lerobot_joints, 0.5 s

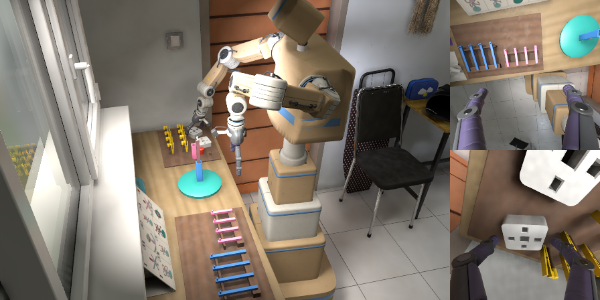R joints 65 41 -122 62 -34 -22 78, 426 -507 42, 26 -33 -91, 77 63 0, 89, tips 0 -53 146, 0 53 146. L joints 121 35 -114 130 -70 16 -88, 306 238 352, 0 0 -100, 0 -100 0, 126, tips 0 75 146, 0 -74 147. Torso joints 600. Base. Camera 488 1362 1177, -10 -82 -57, -99 13 -1
{"right_j1.pos": 65.4, "right_j2.pos": 41.4, "right_j3.pos": -121.9, "right_j4.pos": 62.4, "right_j5.pos": -33.6, "right_j6.pos": -21.7, "right_j7.pos": 78.1, "right_grip.pos": 71, "right_thumb_x.pos": 0.0, "right_thumb_y.pos": -53.1, "right_thumb_z.pos": 146.2, "right_index_x.pos": 0.0, "right_index_y.pos": 52.5, "right_index_z.pos": 146.3, "left_j1.pos": 121.3, "left_j2.pos": 35.5, "left_j3.pos": -113.9, "left_j4.pos": 130.2, "left_j5.pos": -70.1, "left_j6.pos": 15.6, "left_j7.pos": -87.8, "left_grip.pos": 100, "left_thumb_x.pos": 0.0, "left_thumb_y.pos": 74.6, "left_thumb_z.pos": 146.0, "left_index_x.pos": 0.0, "left_index_y.pos": -74.1, "left_index_z.pos": 146.5, "t1.pos": 599.6, "forward.pos": 0.0, "left.pos": 0.0, "turn_left.pos": 0.0}

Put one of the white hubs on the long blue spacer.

{"right_j1.pos": 62.8, "right_j2.pos": 39.6, "right_j3.pos": -121.9, "right_j4.pos": 58.4, "right_j5.pos": -31.4, "right_j6.pos": -20.4, "right_j7.pos": 77.0, "right_grip.pos": 71, "right_thumb_x.pos": 0.0, "right_thumb_y.pos": -53.2, "right_thumb_z.pos": 146.2, "right_index_x.pos": 0.0, "right_index_y.pos": 52.8, "right_index_z.pos": 146.3, "left_j1.pos": 121.3, "left_j2.pos": 35.4, "left_j3.pos": -113.9, "left_j4.pos": 130.2, "left_j5.pos": -70.1, "left_j6.pos": 15.6, "left_j7.pos": -87.8, "left_grip.pos": 100, "left_thumb_x.pos": 0.0, "left_thumb_y.pos": 74.6, "left_thumb_z.pos": 146.0, "left_index_x.pos": 0.0, "left_index_y.pos": -74.1, "left_index_z.pos": 146.5, "t1.pos": 599.6, "forward.pos": 0.0, "left.pos": 0.0, "turn_left.pos": 0.0}
